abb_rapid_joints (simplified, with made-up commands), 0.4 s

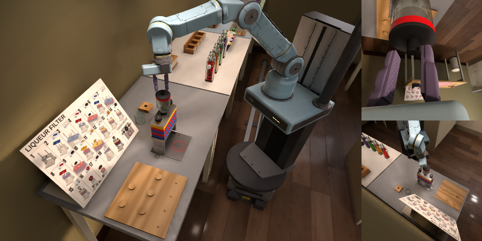R joints 8 43 0 59 -7 91 -114, 701 -31 1158, 10 31 -95, -96 28 -1, 27. Torso joints 586. Base. Camera 1024 636 1689, -37 -62 -69, -87 50 1
MoveAbsJ [8.3,42.9,-0.1,59.0,-7.3,90.5,-113.6], v10, fine, tool0;
g_MoveTo 27.5;
Set_torso [586.1];
Set_base [0.0,0.0,0.0];

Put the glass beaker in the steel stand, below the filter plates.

MoveAbsJ [8.8,41.4,-6.9,65.4,-3.7,82.8,-96.0], v200, fine, tool0;
Set_base [-0.1,0.0,0.0];
